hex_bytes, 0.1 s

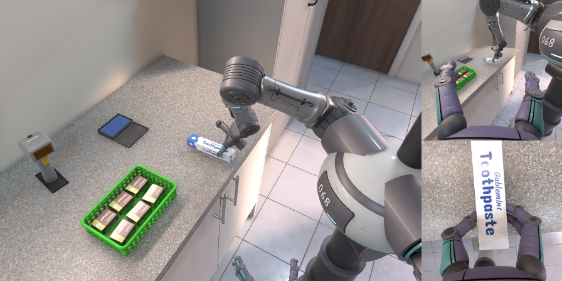R 41 760 715, -37 90 22, 54 1 84, 28, tips 0 -20 95, 8 20 97, -8 19 97. L 94 523 236, -11 7 99, 97 21 10, 83, tips 0 50 96, 8 -49 97, -8 -49 97. Camera 810, 0 71 71, 100 -1 0

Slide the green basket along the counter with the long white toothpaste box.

82F70C7A185E82782FD7A800800800800800800800800800800800800800800800000800800800800800800800800800
